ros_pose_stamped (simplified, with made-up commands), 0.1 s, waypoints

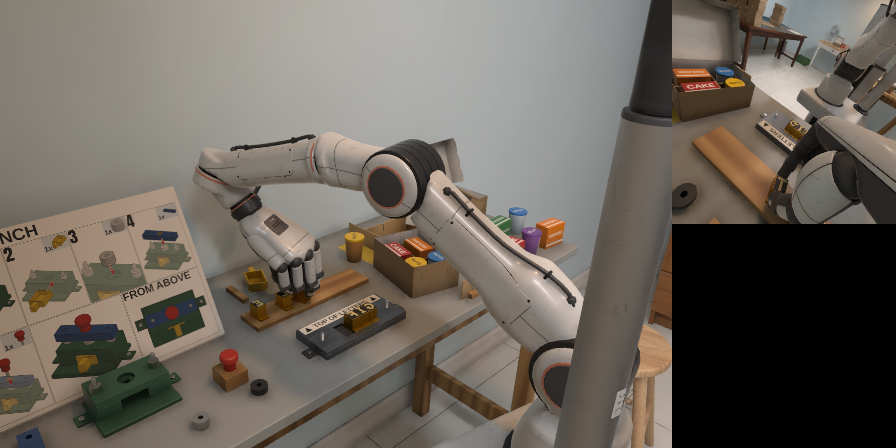R 615 163 45, 11 -18 -98, -89 -46 -1, 8, tips 22 46 176, 22 88 178, 9 62 102, -14 57 91, -30 56 82. Base. Camera -329 593 649, 80 -44 -41, -48 -88 0
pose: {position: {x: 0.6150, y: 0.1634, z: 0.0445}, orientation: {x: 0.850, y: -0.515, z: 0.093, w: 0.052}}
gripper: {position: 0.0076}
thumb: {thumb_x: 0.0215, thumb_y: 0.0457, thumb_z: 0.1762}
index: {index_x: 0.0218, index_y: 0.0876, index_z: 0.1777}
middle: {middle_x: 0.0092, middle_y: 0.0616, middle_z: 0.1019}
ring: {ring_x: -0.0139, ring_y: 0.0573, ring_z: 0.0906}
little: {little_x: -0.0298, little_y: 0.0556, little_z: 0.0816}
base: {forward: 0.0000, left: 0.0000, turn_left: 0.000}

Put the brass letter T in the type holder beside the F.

pose: {position: {x: 0.6146, y: 0.1634, z: 0.0457}, orientation: {x: 0.853, y: -0.511, z: 0.090, w: 0.054}}
gripper: {position: 0.0000}
thumb: {thumb_x: 0.0225, thumb_y: 0.0601, thumb_z: 0.1720}
index: {index_x: 0.0236, index_y: 0.0743, index_z: 0.1734}
middle: {middle_x: 0.0092, middle_y: 0.0616, middle_z: 0.0971}
ring: {ring_x: -0.0139, ring_y: 0.0573, ring_z: 0.0867}
little: {little_x: -0.0289, little_y: 0.0566, little_z: 0.0778}
base: {forward: 0.0002, left: -0.0002, turn_left: 0.000}
